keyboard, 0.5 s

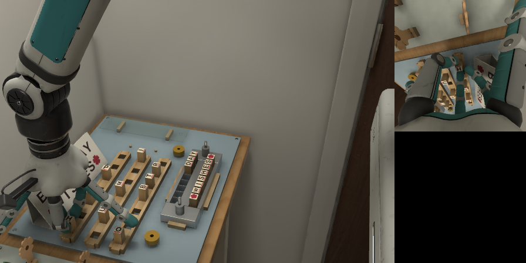R -224 557 550, 0 100 0, -13 0 99, 20, tips 0 -18 146, 111 -36 131, 10 15 146, -11 15 147, -112 -36 130. Base. Camera 597, 0 57 82, 100 0 0

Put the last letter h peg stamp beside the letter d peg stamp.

> x20 thumb 0 5 -1 index -5 2 4 middle -3 -4 -1 ring 3 -5 -2 little 4 1 4
